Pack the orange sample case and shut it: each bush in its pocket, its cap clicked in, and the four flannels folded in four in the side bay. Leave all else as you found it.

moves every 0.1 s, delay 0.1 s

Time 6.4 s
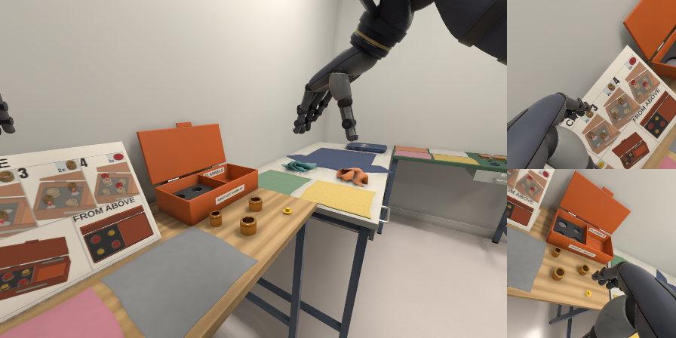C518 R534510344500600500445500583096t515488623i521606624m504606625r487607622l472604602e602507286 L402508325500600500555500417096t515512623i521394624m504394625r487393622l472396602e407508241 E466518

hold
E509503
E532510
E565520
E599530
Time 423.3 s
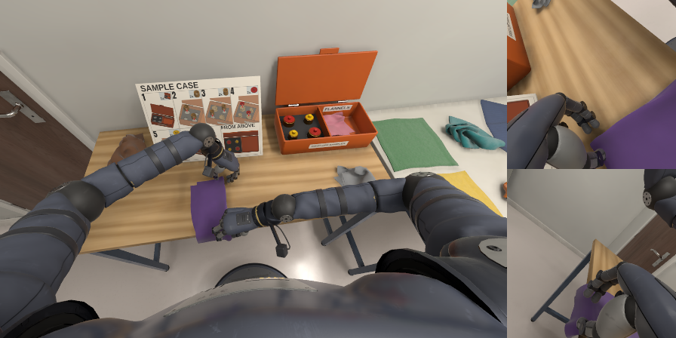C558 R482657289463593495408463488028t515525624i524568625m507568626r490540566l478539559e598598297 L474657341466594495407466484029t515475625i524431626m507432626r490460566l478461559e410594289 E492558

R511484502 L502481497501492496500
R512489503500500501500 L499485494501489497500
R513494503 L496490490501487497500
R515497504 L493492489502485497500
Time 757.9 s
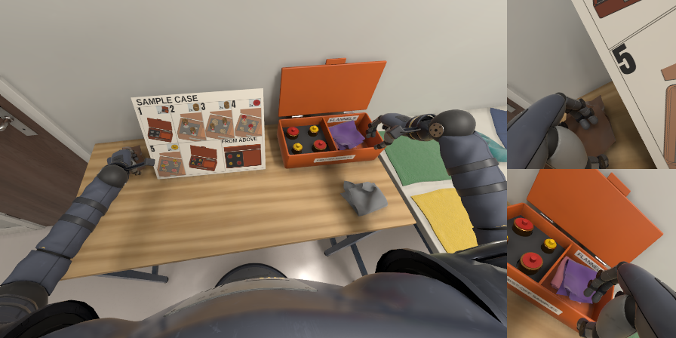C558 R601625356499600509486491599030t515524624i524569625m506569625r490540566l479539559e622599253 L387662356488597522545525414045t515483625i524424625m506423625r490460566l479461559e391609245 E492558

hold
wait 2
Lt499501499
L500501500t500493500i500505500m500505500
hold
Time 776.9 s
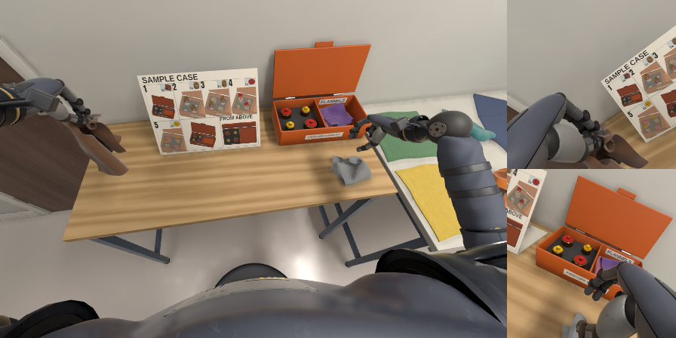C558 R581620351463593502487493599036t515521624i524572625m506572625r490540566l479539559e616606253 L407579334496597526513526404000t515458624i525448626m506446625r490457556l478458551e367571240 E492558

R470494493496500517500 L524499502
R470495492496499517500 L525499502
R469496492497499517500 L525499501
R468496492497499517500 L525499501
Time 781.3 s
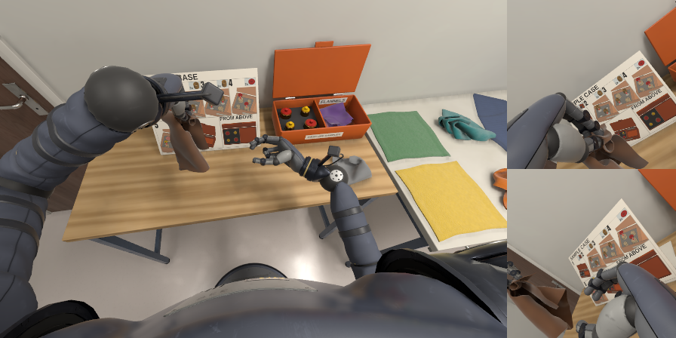C558 R503612334401500486486500599036t515521624i524572625m506572625r490540566l479539559e575629241 L462579337496597526513526404000t515458624i525448626m506446625r490457556l478458551e397578291 E492558

hold
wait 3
R494498500t500505500i500495500m500495500
R487495501498501500500e504499506
R480492503497501499500t500501500i499500500m500499500e508498512
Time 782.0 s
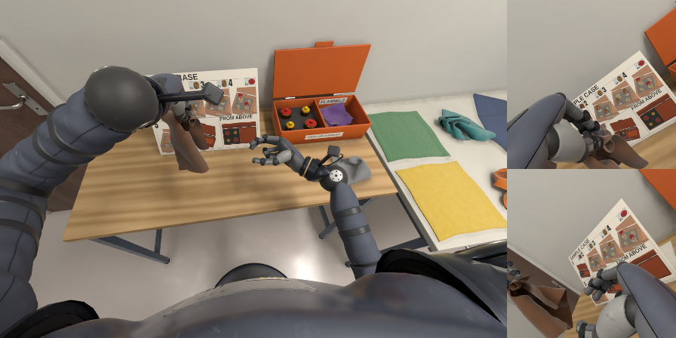C558 R502611334401500486486501599032t515523624i524570625m506570625r490540566l479539559e575629242 L462579337496597526513526404000t515458624i525448626m506446625r490457556l478458551e397578291 E492558

R476491504496501499500t501510498i499496499m500495498r500501499l500500499e502500514
R473491504496501499500t500501500i500499500m500499500r500501500l501500500e490502513
R471490504496501498500t501509498i500494499m500494498r500500499l500500499e489502515
R471489503496501498500t502518495i499490498m500490497r500500497l500500498e496500520
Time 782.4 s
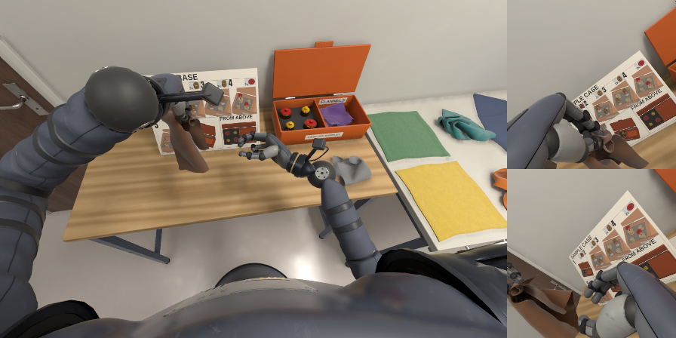C558 R491608336401501488488507599023t515529623i523567625m506566625r490541566l479539559e573629249 L462579337496597526513526404000t515458624i525448626m506446625r490457556l478458551e397578291 E492558

R472490503496501499500t500497501i500501501m500501501r500500501l500500501e499499522 L500500500
R476493503497501499500i501504501m500505502e497499518
R480495502498501499500r500500502e496499515
R482497500e497499512
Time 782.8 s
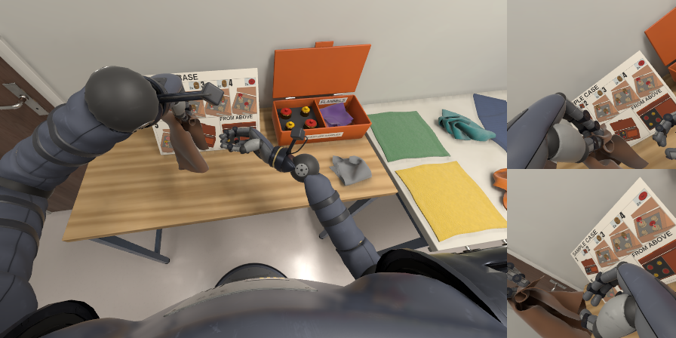C558 R480604337401502489489512599022t516529624i524566625m506566625r490540566l479539560e572629257 L462579337496597526513526404000t515458624i525448626m506446625r490457556l478458551e397578291 E492558

R483499498499500500500e497499510
R483500498e493500506
R484500498e492500506
R485500498e493500506
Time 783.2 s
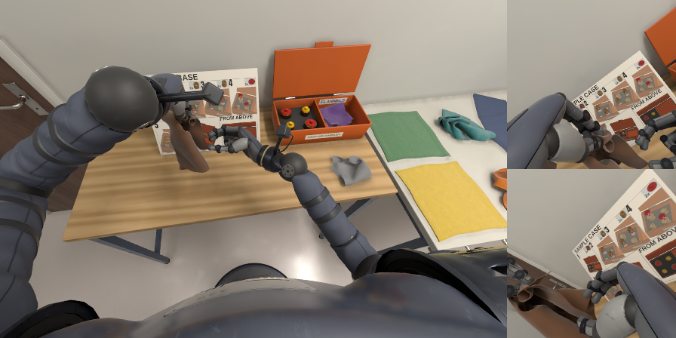C558 R473604337401502489489513599026t515526624i524567625m506567625r490540566l479539560e570629260 L462579337496597526513526404000t515458624i525448626m506446625r490457556l478458551e397578291 E492558

R487500498e494500505
R492500499e496500503
hold
hold
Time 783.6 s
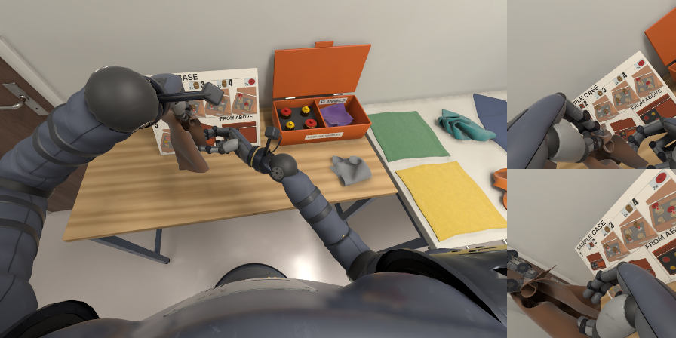C558 R468604336401502489489513599026t515526624i524567625m506567625r490540566l479539560e568629261 L462579337496597526513526404000t515458624i525448626m506446625r490457556l478458551e397578291 E492558

hold
hold
hold
hold
hold
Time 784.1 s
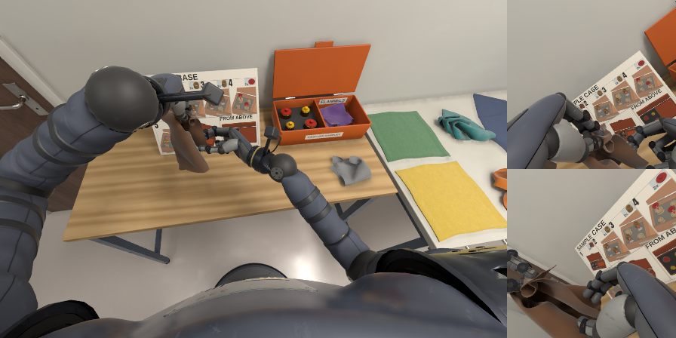C558 R468604337401502489489513599026t515526624i524567625m506567625r490540566l479539560e568629261 L462579337496597526513526404000t515458624i525448626m506446625r490457556l478458551e397578291 E492558

hold
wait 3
Rt500506500i500495500m500495500
R500500499e504499503
Ri500495500m500495500e505498504
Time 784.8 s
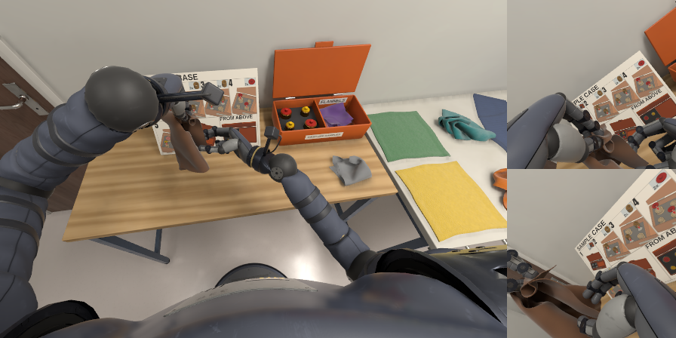C558 R468604336401502489489513599019t515530624i524564625m506564625r490540566l479539560e569629262 L462579337496597526513526404000t515458624i525448626m506446625r490457556l478458551e397578291 E492558

Rt500505500i500495500m500495500
Ri500495500m500495500
Rt500504500i500495500m500495500
Rt500504500i500495500m500495500
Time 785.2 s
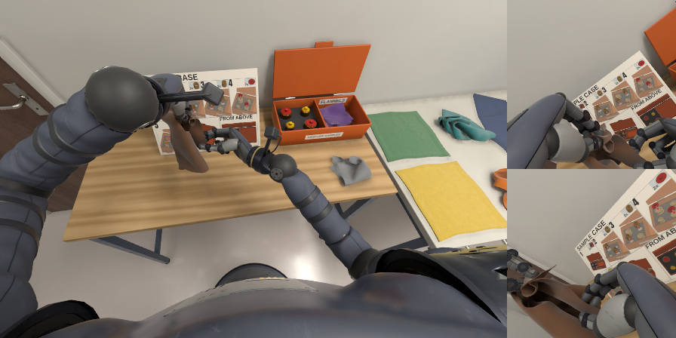C558 R468604336401502489489513599008t516535624i524558625m506558625r490540566l479539560e570628262 L462579337496597526513526404000t515458624i525448626m506446625r490457556l478458551e397578291 E492558

Rt499504500i500495500m500495500
Rt499504500i500494500m500495500
Rt500505500i500494500m500495500
Rt500505500i499494499m500494500
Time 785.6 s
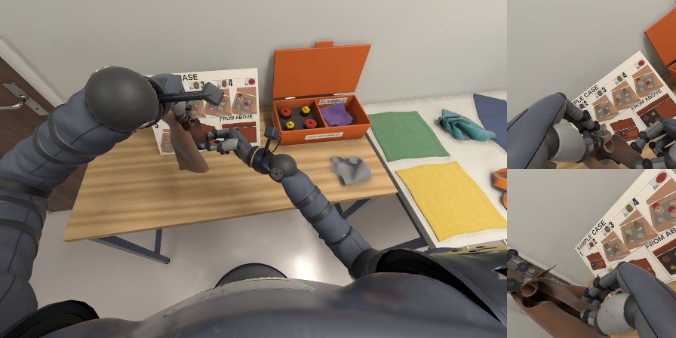C558 R468604336401502489489513599001t515537625i525553626m506553626r490540566l479539560e570628262 L462579337496597526513526404000t515458624i525448626m506446625r490457556l478458551e397578291 E492558

R500500499t500508499i499494498m500494499e504499503
Rt501512496i498493498m500494497l500500499e505499504
Rt503529488i495486495m498487492r500500498l500500498
R501500499t506543476i493479490m497480486r500500497l501500497
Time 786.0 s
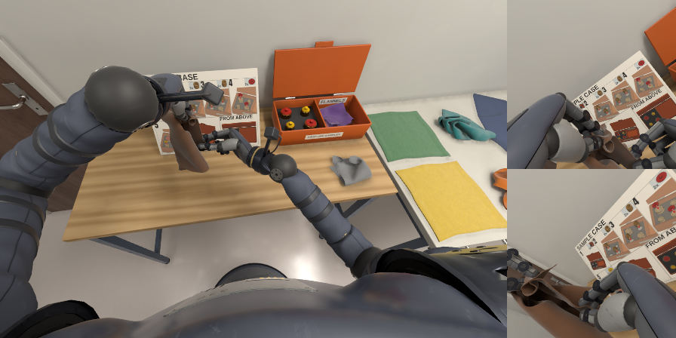C558 R468603336401502489489513599000t514537626i524551626m505552626r490540566l479539559e571628263 L462579337496597526513526404000t515458624i525448626m506446625r490457556l478458551e397578291 E492558

Rt507547473i492476488m498478485r500500497
Rm502479486r500500497l501501497
Rr500500497
Rr500500497l500500498
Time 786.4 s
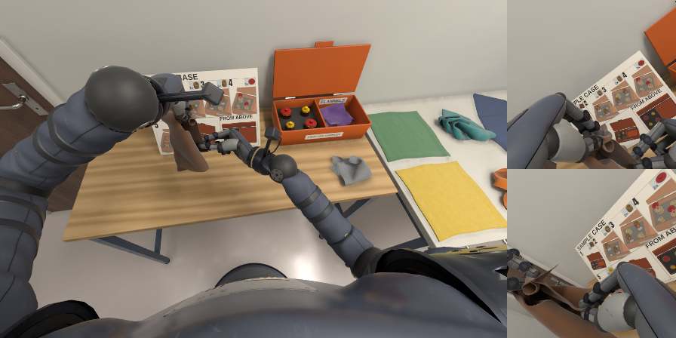C558 R468603336401502489489513599000t514540625i524548625m506551626r490540562l479540556e571628263 L462579337496597526513526404000t515458624i525448626m506446625r490457556l478458551e397578291 E492558

Ri492480489m498478486r500500497l500500498
Rl500500498
Rr500501497l500501498
Rl500501498
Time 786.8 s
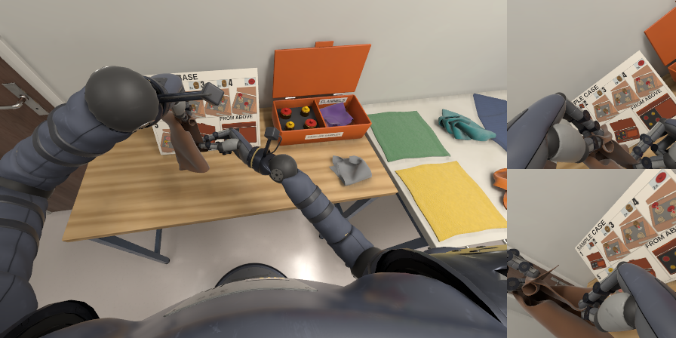C558 R468603336401502489489513599000t514540625i525548625m506551626r490540559l479540553e571628263 L462579337496597526513526404000t515458624i525448626m506446625r490457556l478458551e397578291 E492558

hold
Rr499501499l500501498
hold
hold
R501497500501500495500r500501499 L498499500500500497500e493499495
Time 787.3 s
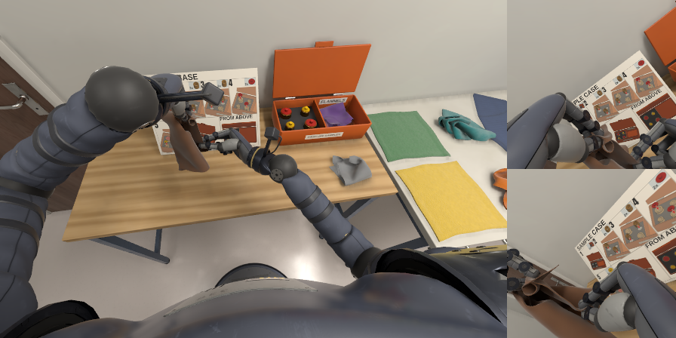C558 R468603336401502489489513599000t514540625i525548625m506551626r490542557l478542551e571628263 L462579337496597526513526404000t515458624i525448626m506446625r490457556l478458551e397578291 E492558

R503493501502499490500 L495500500500500493500e486498489
R504489501503498487500r500501499 L493501499501500490500e481497484
R504488502504498486500 L492502498501500489500e481502481
R505487502504499485500 L493502498501501489500e483506479
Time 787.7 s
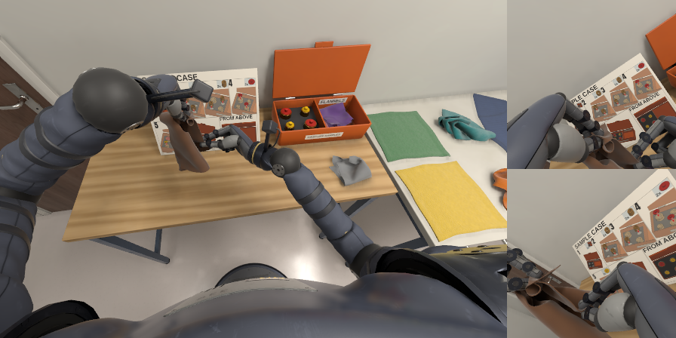C558 R470601336402517487489512599000t514540625i524547625m506551626r490542556l478542551e571627268 L460579337506596527516525405000t515458624i525448626m506446625r490457556l478458551e390577285 E492558

R505488502504499484500 L493503499501501489500
R505488502504498484500 L493503499501500489500
R504487502504498485500 L493502499500500488500
R504487502504498485500 L493502499500501488500
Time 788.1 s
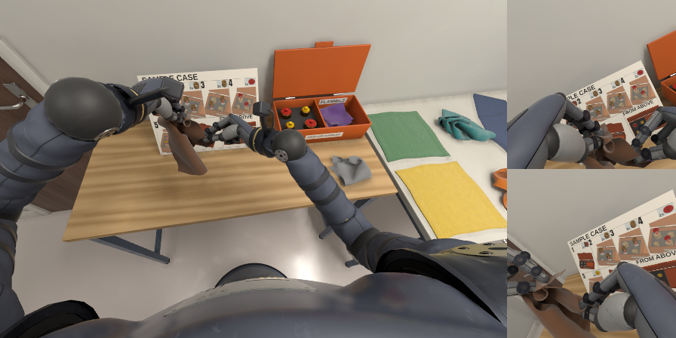C558 R472597337409539487490508599000t514540625i524547625m506551626r490543556l478542550e570623279 L458580336522594528520524405000t515458624i525448626m506446625r490457556l478458551e384581275 E492558

R504488502504498484500 L493503499501501489500e490511476
R504488502504498484500 L493503499501500489500e492512476
R504488502504499484500 L493503499501500489500
R504488502504499484500 L493503499501500489500
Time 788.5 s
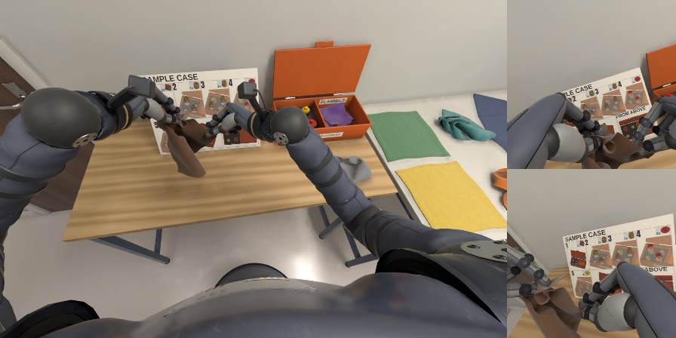C558 R474593338420559488489505599000t514540625i524547625m506551626r490543556l478542550e569616292 L456581336538588528523521405000t514458624i525448626m506446625r490457556l478458551e380585265 E492558

R504488501504498484500 L492503499501500489500
R504488501504498484500 L492503499501500488500
R503489501504498485500 L493503499501500489500
R503490502503498487500 L494502499501500490500
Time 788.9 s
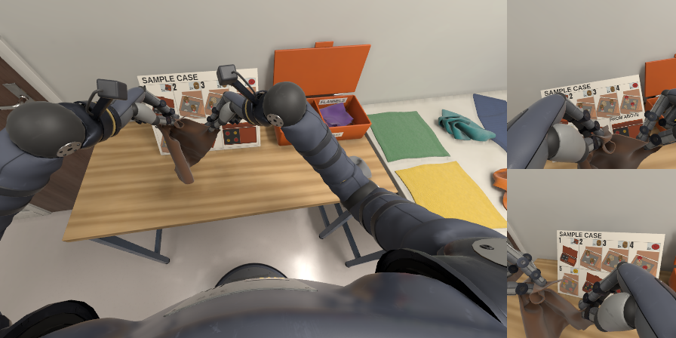C558 R477589339437577491488501599000t514541625i524547625m506551626r490543556l478542550e566607303 L453582336552580529526518405000t515458624i525448626m506446625r490457556l478458551e376586254 E492558

R503492502503499489500 L495502499500500492500
R502496501502500493500 L497502500500500495500
L498500500m499520488
R502499500
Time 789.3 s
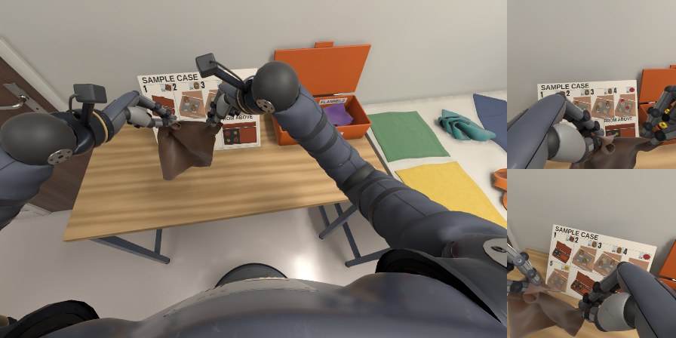C558 R477586339447585493487500599000t514541625i525547625m506551626r490543556l478542550e563603308 L452583336560574529527516405000t515458624i525448626m506446625r490457556l478458551e375587249 E492558

R502499500
L499500500500500501500t507460475i493522489
R501499500 Lt504472485i495513493m500511492r500501502l500501501
R501497500 Lt502499497i499494499m501495498r500501504l501501503
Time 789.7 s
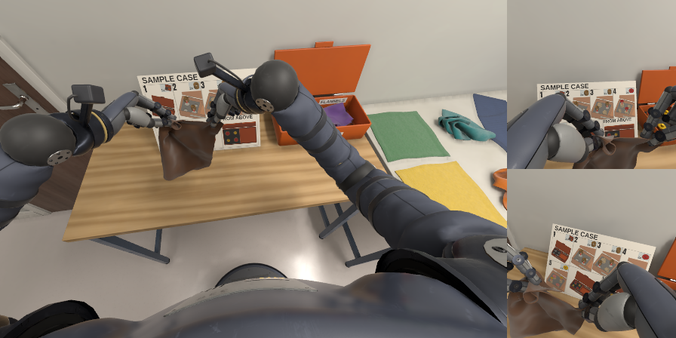C558 R478586339448585493487500599000t514541625i525548625m506551626r490543556l478542550e563602308 L452583335560574529527516405000t514458624i524448626m505446625r490457556l478458551e374586249 E492558

R501496500 Lt501519500i500483500m501483500r500503507l501502507
R501496500 Lt501523501i500484499m501483500r500502508l501502506
R500496500 Lt500523501i500483499m500486501
R500496500 Lt500510500i500493499m500495500r500500502l500501502
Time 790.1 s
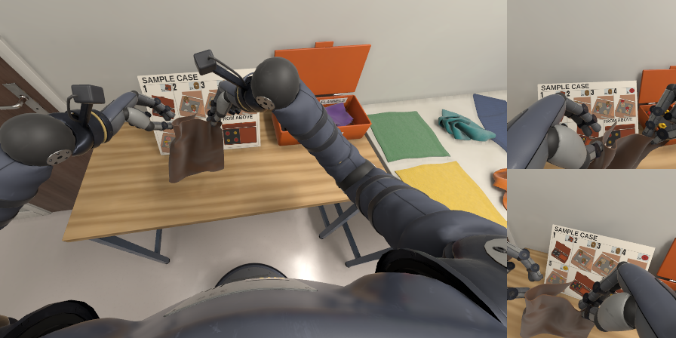C558 R478585340448585493487500599000t514541625i525547625m506551626r490543556l478542550e563602309 L451583336560575529527516405028t515474624i524432625m506430625r490460564l479461558e374586249 E492558

R500496500 L498497499t500502500i500497500r500500501l500500502
R500496500 L496494498r500500501
R500496499 L495493497i500501501
R500497499 L495493497
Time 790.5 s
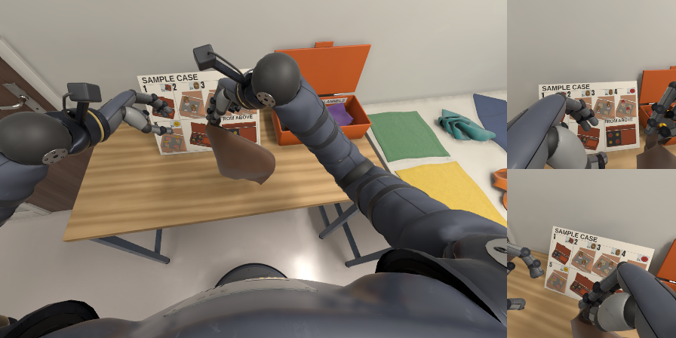C558 R478583340447585493487500599000t514541625i525547625m506551626r490543556l478542550e562601310 L450581335559575529527516405037t515479624i524427625m506427625r490460566l479461560e373585248 E492558

R500496500e503494505 L495493497
R500496500e505492507 L495493497
Re504494505 L497495498
hold
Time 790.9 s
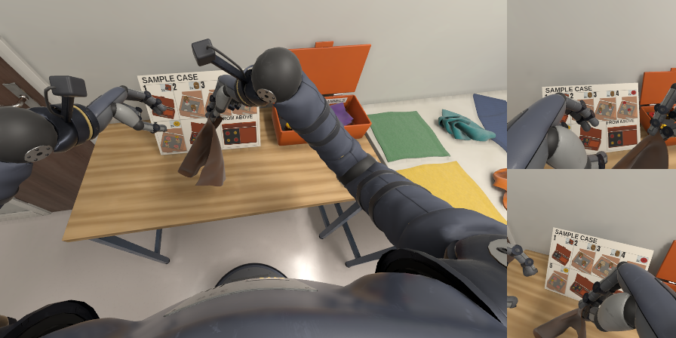C558 R478581339447585493487500599000t514541625i525547625m506551626r490543556l478542550e564598312 L448578334559575530527516405037t515479624i524428626m506427625r490460566l479461560e372582247 E492558

hold
hold
R500499501501498499500 L498502499501501503500
R499498501502496497500 L496503498503502506500
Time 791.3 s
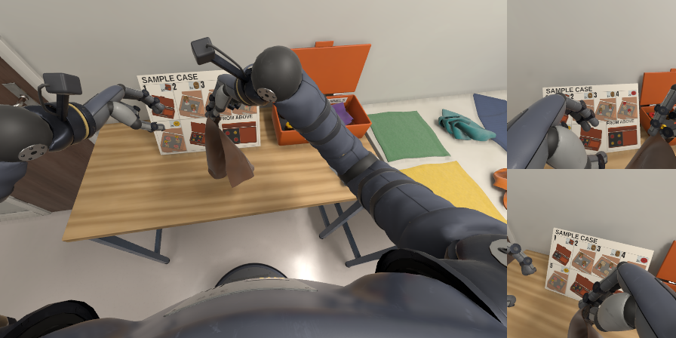C558 R478581339447585493486500599000t514541625i525547625m506551626r490543556l478542550e564598312 L448578334559575530527516405037t515479624i524428626m506427625r490460566l479461560e372582247 E492558

R499497502504495496500 L494504496506503509500
R498496501506494496500 L493505495507504511500
R498496502506493495500 L492506494507504512500
R498495502506492495500 L492506494508505513500
